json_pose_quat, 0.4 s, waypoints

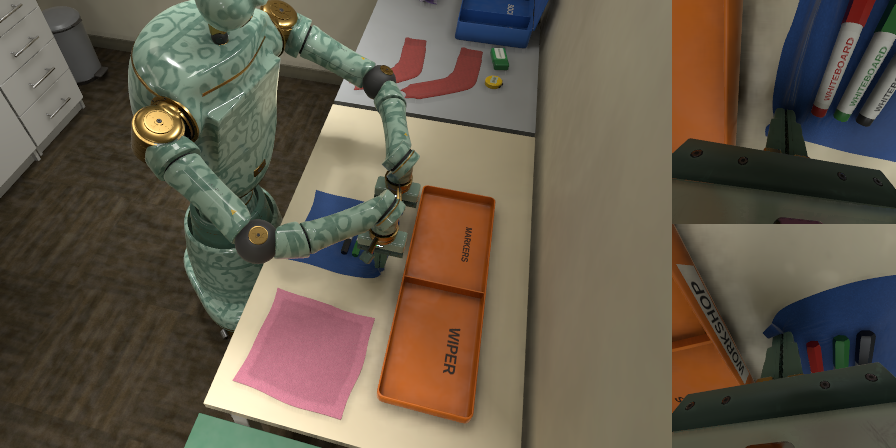R 576 -104 15, 0 0 -100, -98 -19 0, 2. L 548 54 16, 1 -1 -100, -98 -19 -1, 2. Base. Camera 819 -796 1091, -29 55 -78, 89 46 -1
{"right": {"position": [0.576, -0.104, 0.015], "rotation": [0.001, -0.772, 0.635, -0.002], "gripper": 0.002}, "left": {"position": [0.548, 0.054, 0.016], "rotation": [0.001, 0.773, -0.635, 0.007], "gripper": 0.002}, "base": [0.000, 0.000, 0.000]}

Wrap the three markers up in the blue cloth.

{"right": {"position": [0.577, -0.105, 0.024], "rotation": [0.000, -0.772, 0.635, -0.004], "gripper": 0.003}, "left": {"position": [0.549, 0.054, 0.025], "rotation": [0.004, 0.773, -0.634, 0.000], "gripper": 0.003}}
